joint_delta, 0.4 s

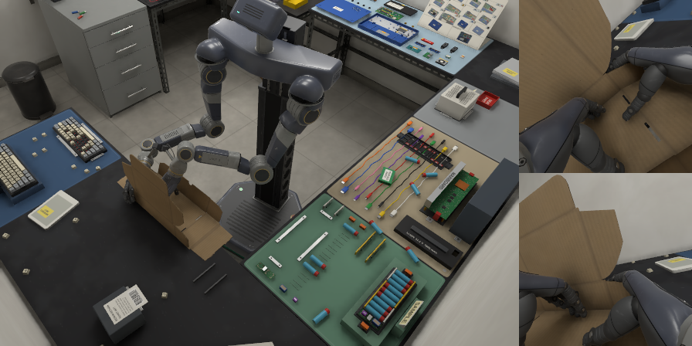R joints 43 7 -16 79 87 -54 -37, 544 -220 810, 44 79 -44, 88 -28 39, 91, tips 21 -6 125, 21 98 126, 4 101 125, -12 101 122, -28 100 105. L joints -31 38 -25 70 -10 -77 43, 501 -147 796, 2 0 -100, -98 21 -2, 95, tips 15 7 124, 21 -103 125, 3 -103 125, -13 -104 122, -28 -101 104. Torso joints 531. Base. Camera 1136 667 2075, -57 -34 -75, -54 84 3

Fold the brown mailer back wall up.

R492498496482520507470504t489499499i500504498m500500500r500499500l500500499 L587453546610595491392501t500501500i500500500m501501500r500500500l500498499 T499 B500500500
